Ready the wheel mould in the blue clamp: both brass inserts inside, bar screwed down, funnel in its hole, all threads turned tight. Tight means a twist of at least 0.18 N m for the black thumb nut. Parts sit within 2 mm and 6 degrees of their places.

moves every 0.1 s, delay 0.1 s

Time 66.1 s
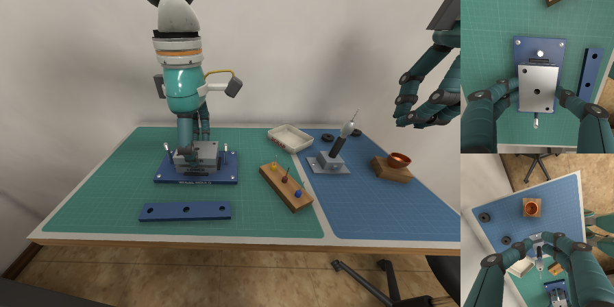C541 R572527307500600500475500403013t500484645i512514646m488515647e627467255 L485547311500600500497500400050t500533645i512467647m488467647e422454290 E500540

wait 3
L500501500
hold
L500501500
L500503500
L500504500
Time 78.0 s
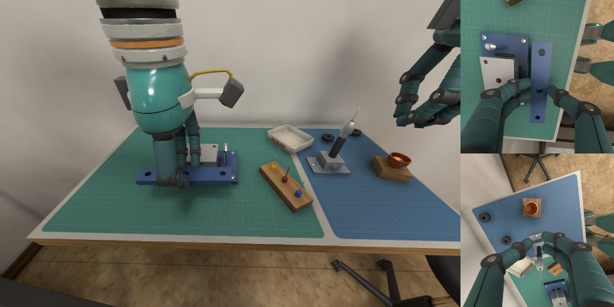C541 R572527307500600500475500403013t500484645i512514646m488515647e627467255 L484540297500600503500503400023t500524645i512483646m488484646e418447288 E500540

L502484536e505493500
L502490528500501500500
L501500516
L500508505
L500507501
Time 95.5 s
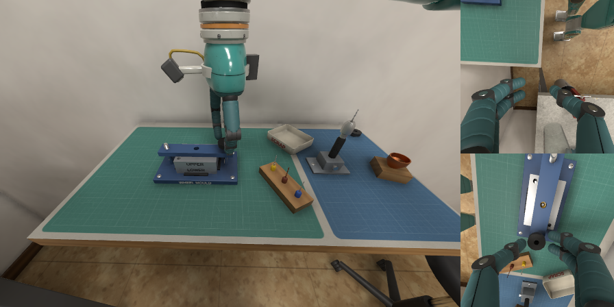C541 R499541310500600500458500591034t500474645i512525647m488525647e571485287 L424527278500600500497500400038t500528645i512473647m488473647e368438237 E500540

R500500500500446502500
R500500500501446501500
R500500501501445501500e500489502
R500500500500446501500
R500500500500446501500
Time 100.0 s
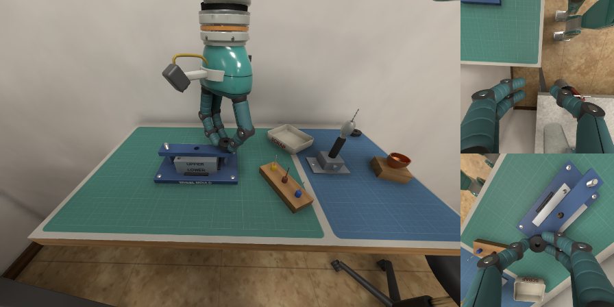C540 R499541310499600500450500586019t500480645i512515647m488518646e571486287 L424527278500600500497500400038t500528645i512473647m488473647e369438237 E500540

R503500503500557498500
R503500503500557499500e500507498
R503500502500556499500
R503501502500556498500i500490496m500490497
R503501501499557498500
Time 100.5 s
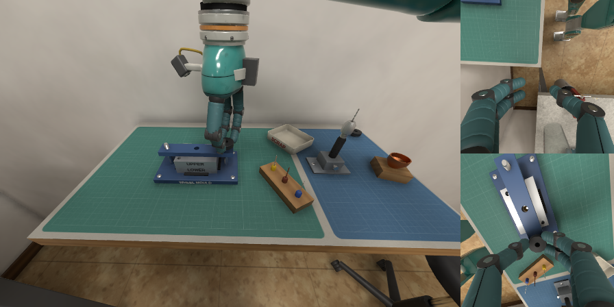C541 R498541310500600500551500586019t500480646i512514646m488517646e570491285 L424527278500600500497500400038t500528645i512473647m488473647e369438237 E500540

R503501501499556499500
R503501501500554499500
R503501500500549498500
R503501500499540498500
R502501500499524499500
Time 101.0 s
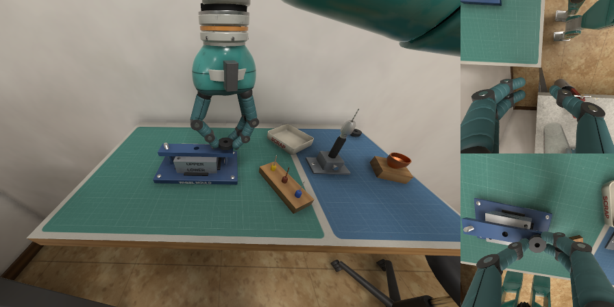C541 R499541310500600500600500510019t500479646i512514646m488517646e567498283 L424527278500600500497500400038t500528645i512473647m488473647e369438237 E500540

hold
hold
hold
R502500500500498500500t500508497i500496498m500495498
R502500500500497500500t500499500i500499500m500499500
R502500500500493500500t500499500i500501500m500502500
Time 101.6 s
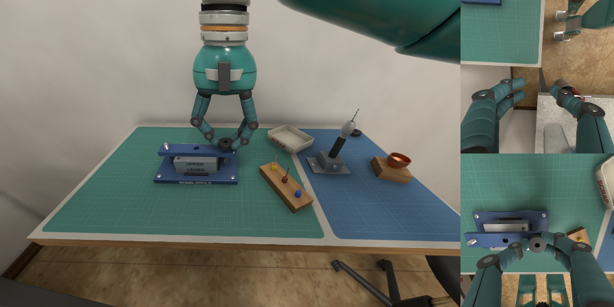C541 R499541311500600500600500502020t500479646i512514646m488518646e567498283 L424527278500600500497500400038t500528645i512473647m488473647e369438237 E500540

R501500500500485500500t500498500i500503500m500503500e503493503
R500500499501469500500t500498500i500504500m500505500
R500499499501454500500t500495500i500510500m500506500
R500499500500447501500t500495499
R501500500500446501500t500497499
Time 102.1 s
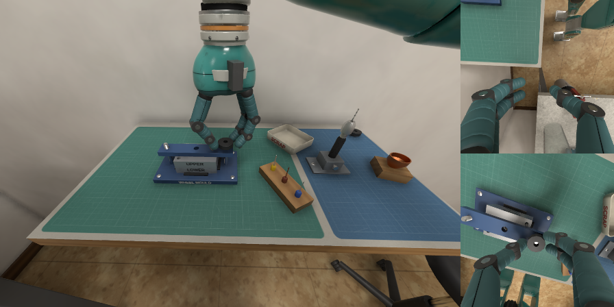C541 R499541310500600500584499555031t500474646i512521646m488523647e569494285 L424527278500600500497500400038t500528645i512473647m488473647e368438237 E500540

R500500500500446501500t500501500e504486504
R500500500500445501500
R500499500500446501500
R500500499500447501500
R500499500500445501500
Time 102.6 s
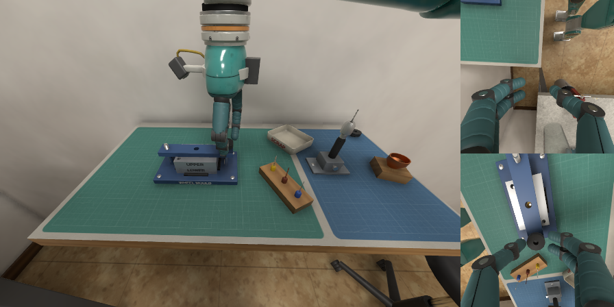C541 R499541310500600500497500600035t500473646i512525647m488525647e571488286 L424527278500600500497500400038t500528645i512473647m488473647e369438237 E500540

R500500501500446501500e503489504
R500500501500445501500
R500500500501446501500
R500499500501446502500
R500500500500446501500
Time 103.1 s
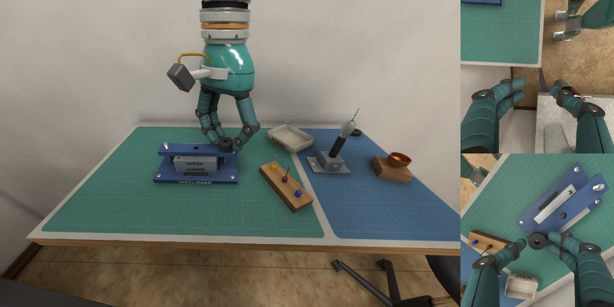C541 R499541310500600501413500549035t500474646i512525647m488525647e572483288 L424527278500600500497500400038t500528645i512473647m488473647e368438237 E500540

R500500500500445501500e499490502
R500500500500446501500
R500500501500445501500
R500501500500446501500
R499500500501446501500
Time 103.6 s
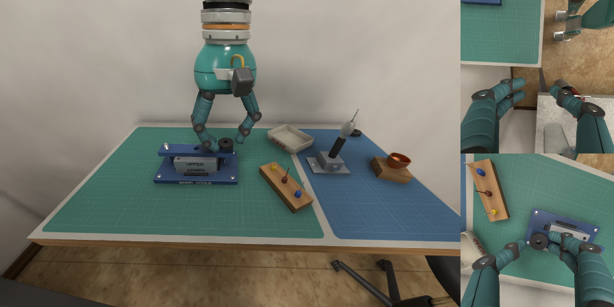C541 R499541311500600499413500450034t500474646i512525647m488525647e572479289 L424527278500600500497500400038t500528645i512473647m488473647e369438237 E500540

R499499500501446501500e499491502
R500500500500445501500
R500500500500445501500
R500500500501446501500
R500500500501446501500
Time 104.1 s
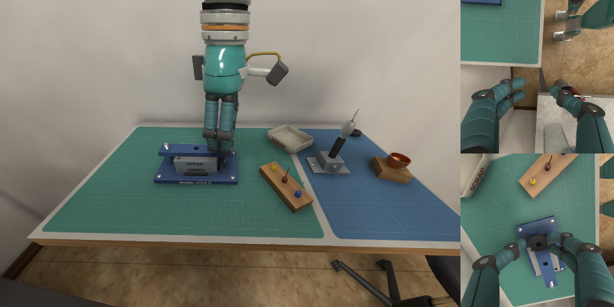C541 R499541311500600500497500400034t500474646i512525647m488525647e571476289 L424527278500600500497500400038t500528645i512473647m488473647e369438237 E500540

R500501500500446501500e499493501
R500501500500447501500
R500500500501452501500
R500500500501460501500
R500499500500476500500
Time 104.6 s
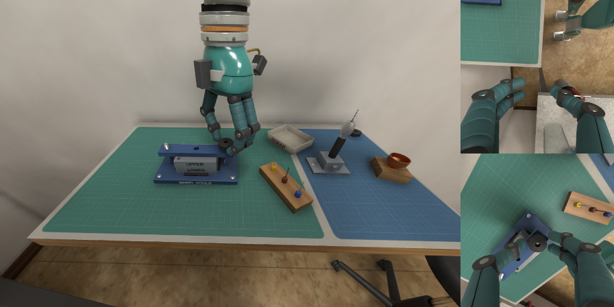C541 R499541310500600500581500441034t500474646i512525647m488525647e571474290 L424527278500600500497500400038t500528645i512473647m488473647e369438237 E500540

R500500500
hold
hold
R500500500500501500500t500505500i500496500m500496500
R500500500500503500500t500506500i500495500m500495500
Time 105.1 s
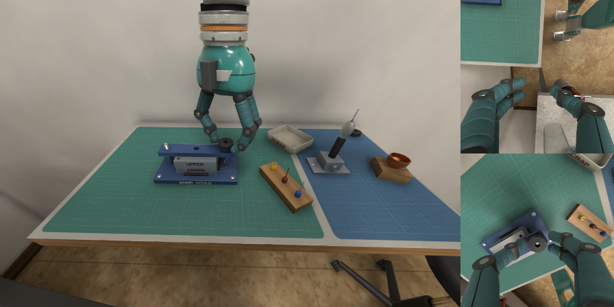C541 R499541311500600500588499452033t500474646i512525647m488524647e571474290 L424527278500600500497500400038t500528645i512473647m488473647e369438237 E500540

R500500500500505500500t500506500m500495500
R500500500500509500500t500506500i500495500m500495500
R500500500500521500500t500501500i500495500m500495500
R500500500500535500500i500495500m500499500
R501500500500545499500i500495500
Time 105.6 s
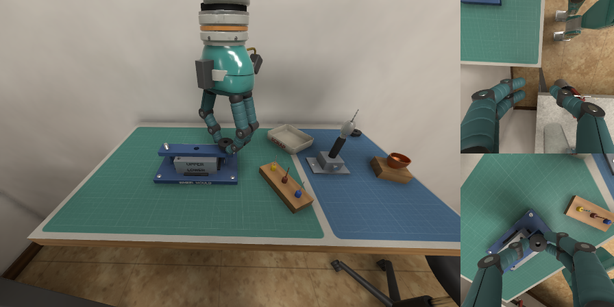C541 R499541310500600500573500432023t500479646i512518647m488520647e571474290 L424527278500600500497500400038t500528645i512473647m488473647e369438237 E500540

R500500500500553499500t500508497i500497499m500495498e500501500
R500500500499556499500t500513496i500495498m500491497
R500500500499556499500t500514495i500494497m500490497
R500500500500556499500t500512496i500493497
R500500500500556499500
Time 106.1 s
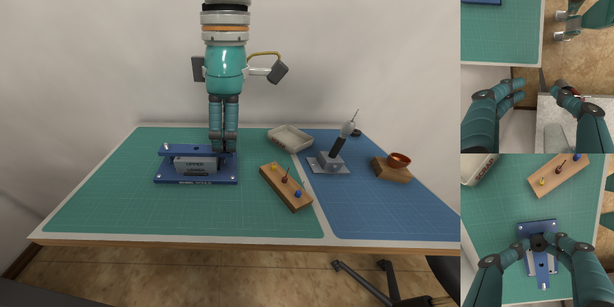C541 R500541310500600500472500404020t500481645i512518646m488519647e571477289 L424527278500600500497500400038t500528645i512473647m488473647e368438237 E500540

R499500500500557499500i500492497
R499500501500557499500t500512496i500491497m500489497
R499500501500556499500t500514495i500490496m500488496
R499500501500556499500t500515494i500489496m500487496
R500500502500556499500e500504499
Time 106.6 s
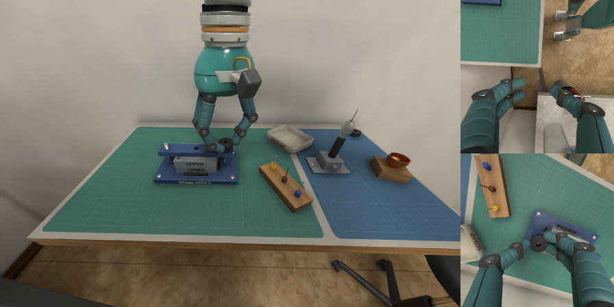C540 R499541310500600500402500478020t500482645i512517646m488519647e571481288 L424527278500600500497500400038t500528645i512473647m488473647e368438237 E500540

R500500502500556499500
R500500503500556499500
R500500503500557499500
R501500503500557499500
R501500503500556499500
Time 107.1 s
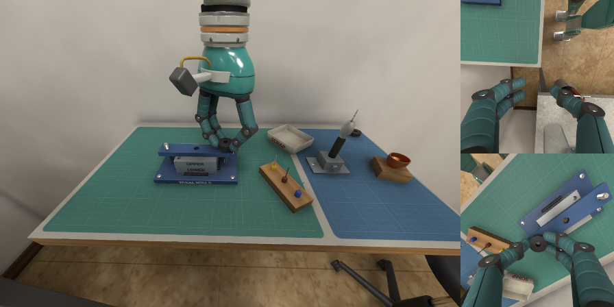C540 R499542310500600500433500574020t500481646i512517646m488518646e571485287 L424527278500600500497500400038t500528645i512473647m488473647e369438237 E500540

R502500503500557499500
R502500503500556498500
R502500503500557498500e498507498
R503500503500556499500
R503501502500556499500
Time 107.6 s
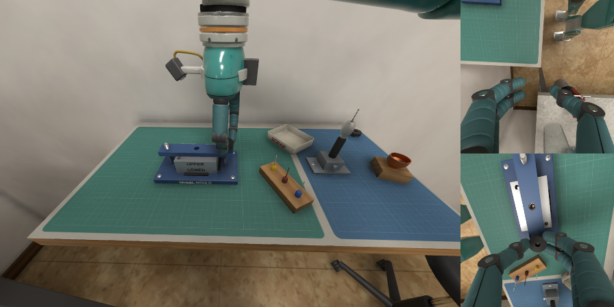C541 R499541310499600500532500595020t500480646i512516646m488517646e570490286 L424527278500600500497500400038t500528645i512473647m488473647e369438237 E500540

R503501502500557498500
R503501502499556498500
R503501501499555499500
R503501501500550499500
R503501501500540498500e498507497
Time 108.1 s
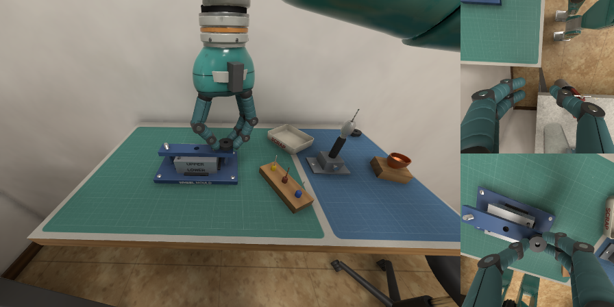C541 R499541310499600500598501522020t500480646i512516646m488517646e568497283 L424527278500600500497500400038t500528645i512473647m488473647e369438237 E500540

R503501500500524499500
hold
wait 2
R500500500500500500500
hold
hold
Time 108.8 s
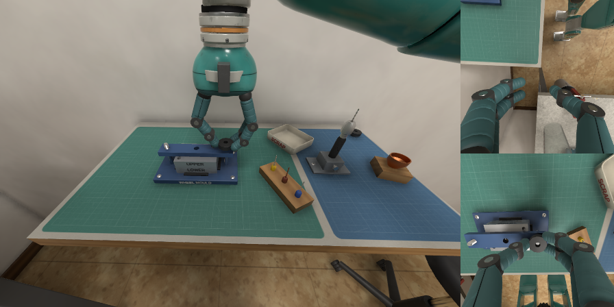C541 R498541310499600500600501501019t500480646i512516646m488518646e568498283 L424527278500600500497500400038t500528645i512473647m488473647e368438237 E500540

hold
R502500500500498499500t500510497i500495499m500494498
R503500500500497499500t500502500i500499500m500499500
R502500500500493499500t500499500i500501500m500501500
R502500500500486500500t500498500i500503500m500503500
R502500500500470501500t500497499i500504500m500504500
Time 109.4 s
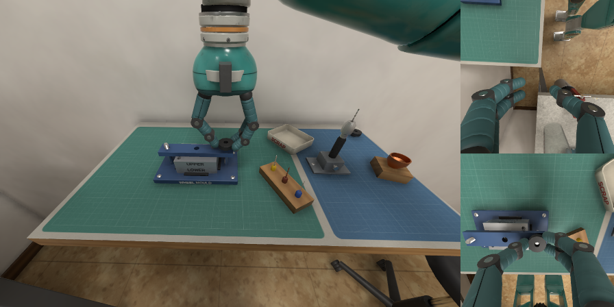C541 R499541310500600500600500509023t500478646i512517646m488518647e568497283 L424527278500600500497500400038t500528645i512473647m488473647e369438237 E500540

R501500500500454501500t500496499i500507500m500507500
R500499500500446500500t500496499
R500499500500446500500i500505500e504485506
R500500500500446501500t500499499
R500500500500446501500t500501500
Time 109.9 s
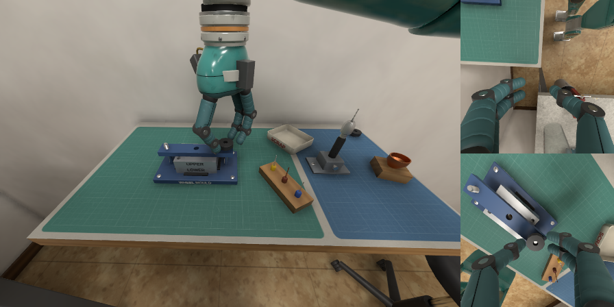C541 R499541310501600500556500583035t500472646i512524646m488525647e570491286 L424527278500600500497500400038t500528645i512473647m488473647e368438237 E500540

R500499500500445502500
R500500500500445502500
R500500500500446501500e502488503
R500500500501446501500
R500499500501446501500
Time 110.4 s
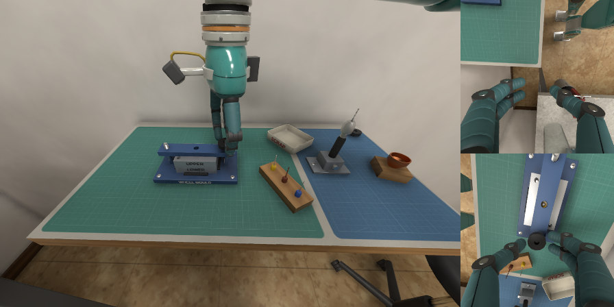C541 R499541310500600500457500590035t500473646i512525646m488525647e571485287 L424527278500600500497500400038t500528645i512473647m488473647e368438237 E500540

R500500499500446501500
R500500500500445501500
R500500500500446501500e500489503
R500500501501446501500
R500500501501445501500
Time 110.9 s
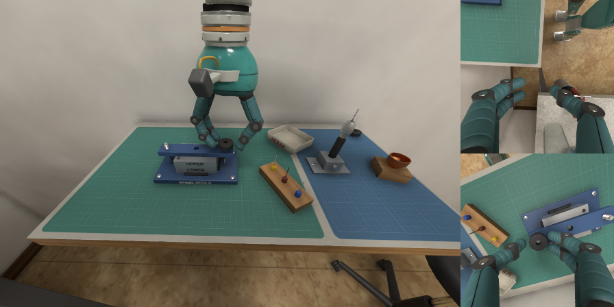C541 R500541310500600500400500510035t500474646i512525646m488525647e572481288 L424527278500600500497500400038t500528645i512473647m488473647e369438237 E500540

R499500500500445501500
R500500500500446500500
R500500500500446501500
R499500500500445501500e500491502
R500500500501445501500
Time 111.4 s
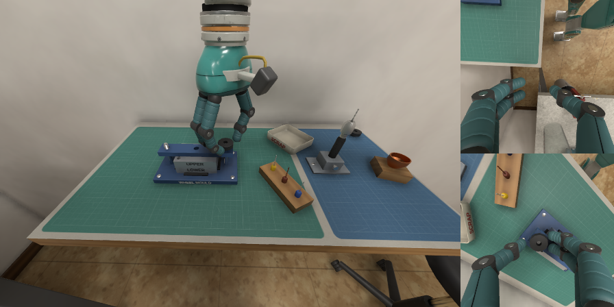C541 R499541310500600499441499420035t500474646i512525646m488525647e571477289 L424527278500600500497500400038t500528645i512473647m488473647e368438237 E500540

R500500500501446501500
R500500500500445501500
R500500500500446501500
R499500500501446501500e499493501
R500500500501447501500
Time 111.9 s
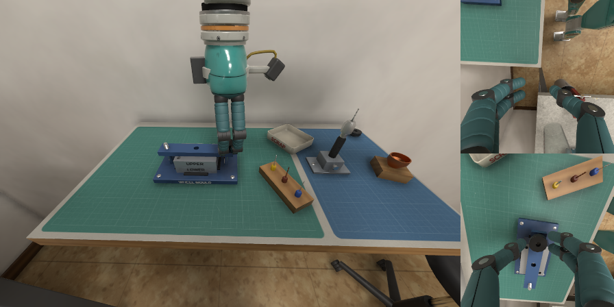C541 R499541310500600500539500408035t500474646i512525646m488525647e571474290 L424527278500600500497500400038t500528645i512473647m488473647e368438237 E500540

R500500500500452501500
R500501500500459501500
R500500500500476500500
R500500500
hold
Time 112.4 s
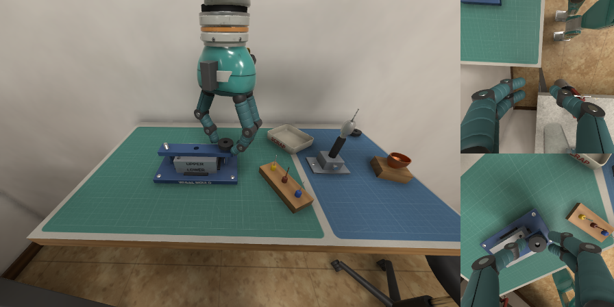C541 R499541310500600500588500453035t500474646i512525646m488525647e571473290 L424527278500600500497500400038t500528645i512473647m488473647e368438237 E500540

hold
R500500500500501500500t500504500i500497500m500496500
R500500500500503500500t500505500i500496500m500495500
R500500500500505500500t500505500m500495500
R500500500500509500500t500505500i500496500m500495500
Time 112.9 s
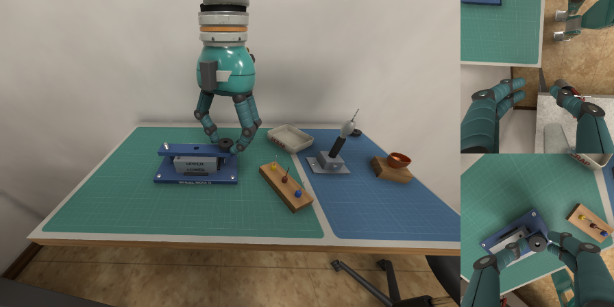C541 R499542310500600500587500450028t500477646i512522646m488522647e571474290 L424527278500600500497500400038t500528645i512473647m488473647e368438237 E500540

R500500500500521500500t500505500i500496500m500495500
R500500500500534499500t500501500i500496501m500495500
R501500500500545499500t500499500i500496501m500500499
R501500500500553499500t500504499i500499500m500497499e501501499
R501500501500556499500t500511496i500496497m500493497
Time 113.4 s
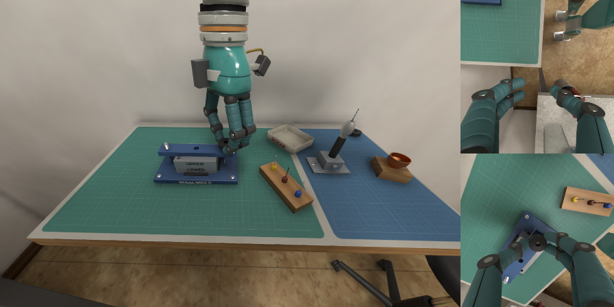C541 R499541310500600500544500410024t500478646i512518647m488519647e571475290 L424527278500600500497500400038t500528645i512473647m488473647e369438237 E500540

R500500501499556499500t500514495i500495497m500491497
R500500500499556499500i500493497
R500500500500556499500t500511496m500490497
R500500500500556499500i500492497
R500500500500555499500t500511496i500491497m500489497
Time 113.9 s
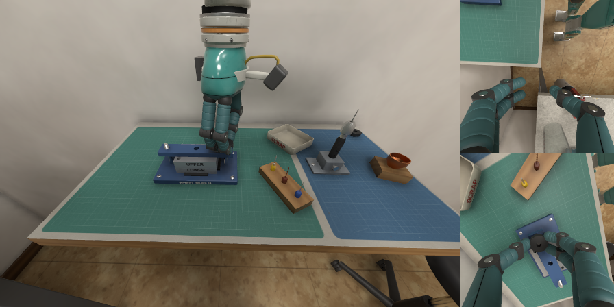C541 R499542310500600500443500418020t500482645i512519646m488519646e571479289 L424527278500600500497500400038t500528645i512473647m488473647e369438237 E500540

R499500500500556499500t500513495i500490497m500488496
R499500501500557499500t500515495i500489497m500487496e500504500
R500500501500556499500t500515494
R500500502500556499500
R500500502500556499500
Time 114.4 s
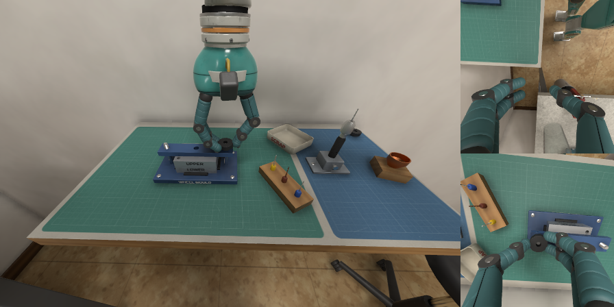C540 R499542310500600500400500498020t500482645i512518646m488518646e572481289 L424527278500600500497500400038t500528645i512473647m488473647e368438237 E500540

R500500502500556499500
R501500502500556499500
R501500503500556499500
R501500503500556499500
R502500503500557499500
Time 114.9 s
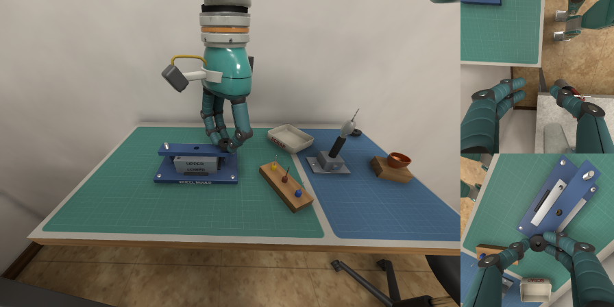C540 R499542310499600500449500586020t500481645i512517646m488518646e571486287 L424527278500600500497500400038t500528645i512473647m488473647e369438237 E500540

R502500502500557498500e498507497
R502500502499557498500
R503500502499556499500
R503501502500557499500
R503501501500557498500
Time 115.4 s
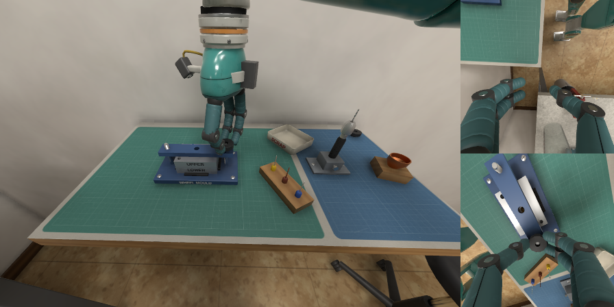C541 R499542310499600500560500580020t500480646i512517646m488517646e570493285 L424527278500600500497500400038t500528645i512473647m488473647e369438237 E500540

R503501501499555498500i500492497m500490497
R503501501499550499500e498509497
R503501501500540499500
R503501501500523499500
R502500500500509499500
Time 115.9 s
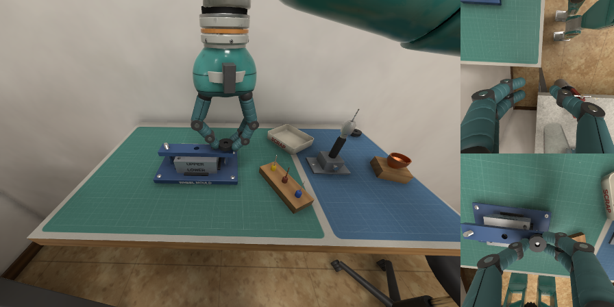C541 R499542310500600500600500505020t500480646i512516646m488517646e568498283 L424527278500600500497500400038t500528645i512473647m488473647e369438237 E500540

hold
hold
R500500500500500500500
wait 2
R501500500
Rt500514495i500493497m500491497
R502500500500499500500t500506498i500497499m500496499
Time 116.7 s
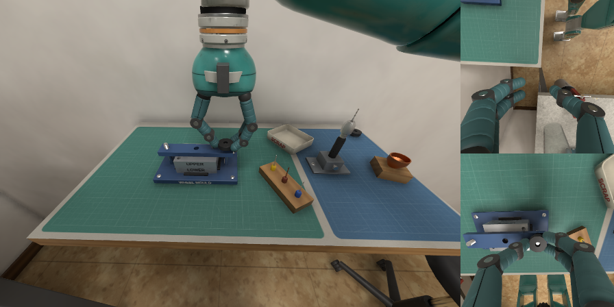C541 R499542310500600500600500501020t500480645i512517646m488517646e567498283 L424527278500600500497500400038t500528645i512473647m488473647e369438237 E500540

R502500500500497500500t500499500i500501500m500501500
R502500501500493500500t500498500i500502500m500502500
R502500500500488500500t500498500i500503500m500504500
R501500500500474500500t500497499i500505500m500505500
R500499500500458501500t500496499i500506500m500506500
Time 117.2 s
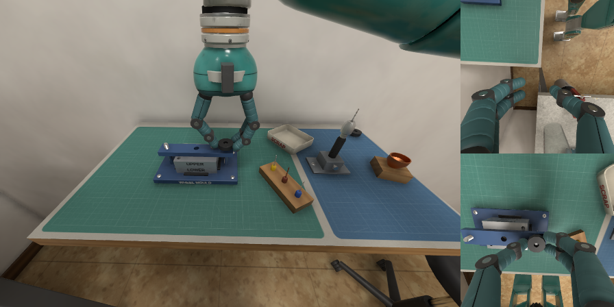C541 R499542310500600500599500516026t500476646i512519646m488520647e568496283 L424527278500600500497500400038t500528645i512473647m488473647e369438237 E500540

R500499500500450501500
R500500499501449501500i500504501e504486505
R500500500501448501500
R500499500500448501500t500501500
R500500500500448501500
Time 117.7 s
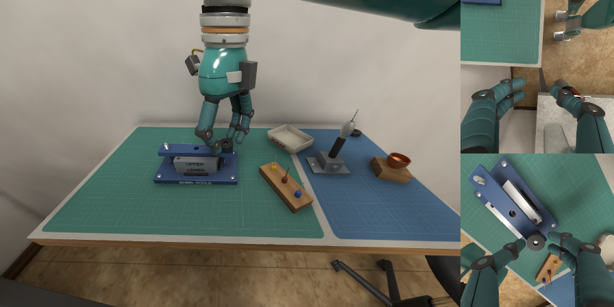C541 R499542310500600501545499589035t500473645i512525647m488525647e570490286 L424527278500600500497500400038t500528645i512473647m488473647e369438237 E500540

R500500500500448501500
R500500500500448501500
R500499500500449501500e502488504
R500500500500448501500
R500500500500447501500
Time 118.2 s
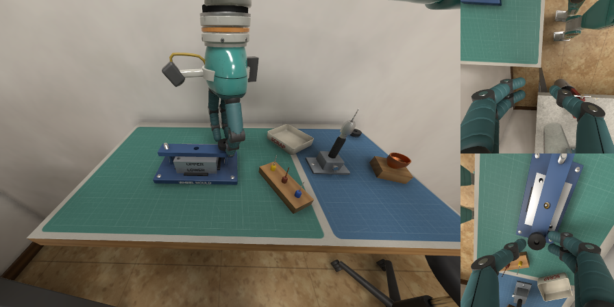C541 R499541310500600500451500587035t500474645i512525647m488525647e571485287 L424527278500600500497500400038t500528645i512473647m488473647e368438237 E500540

R500500500500448501500
R500500500501449501500
R500500500501448501500
R500500500500448501500e500490502
R500501500500452501500
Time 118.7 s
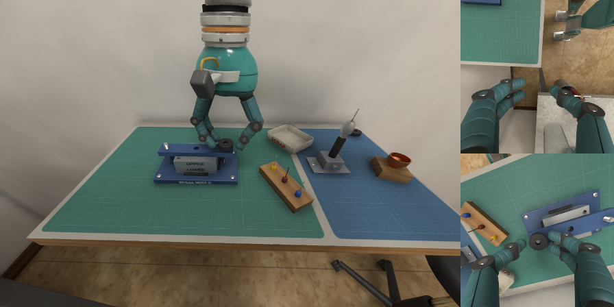C541 R499542310500600500400500508035t500474645i512525647m488525647e572481288 L424527278500600500497500400038t500528645i512473647m488473647e368438237 E500540

R500500501500458501500
R500501500500473500500
hold
hold
R500500500500501500500t500502500i500497500m500498500
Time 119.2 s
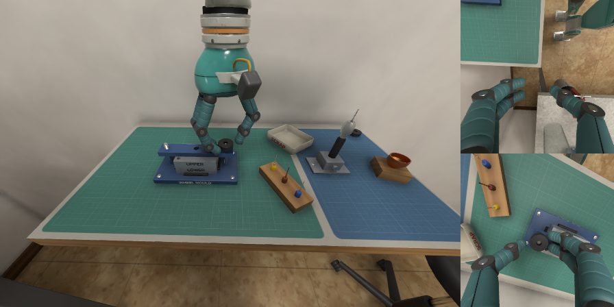C541 R499542310500600500409500458035t500474645i512525647m488525647e571480289 L424527278500600500497500400038t500528645i512473647m488473647e369438237 E500540

R500500500500502500500t500504500i500495500m500495500
R500500500500505500500i500495500
R500499500500509500500t500504500i500495500m500495500
R500500500500521500500t500504501i500495500m500495500
R500500500500534500500t500504501i500499500m500498500
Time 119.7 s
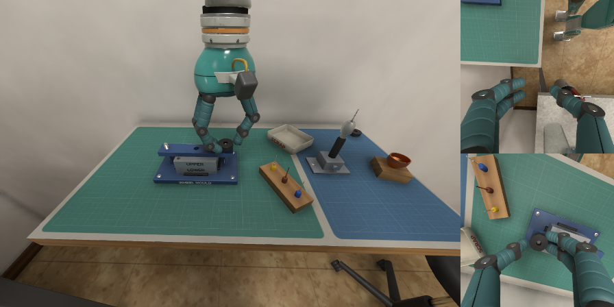C541 R499542310500600500405500469025t500478645i512520647m488521647e572480288 L424527278500600500497500400038t500528645i512473647m488473647e369438237 E500540

R500500500500545499500t500504501m500501500
R500500501499552499500t500503499i500497499m500497499
R500500501499554499500t500508496i500491497m500492497
R500501500500554499500t500513494i500487496m500488496e500505499
R500500501500555499500t500515493i500487495m500489496
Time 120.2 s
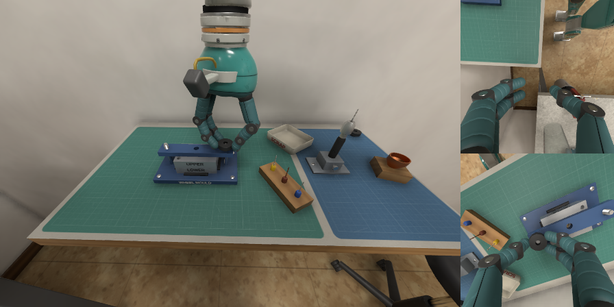C541 R499542310500600500417500555021t500480646i512518647m488517646e571484288 L424527278500600500497500400038t500528645i512473647m488473647e368438237 E500540

R501500501500555499500t500515494
R501500501500555499500i500488496m500491497
R500500501500555499500
R501500501500555499500
R501500502499554499500
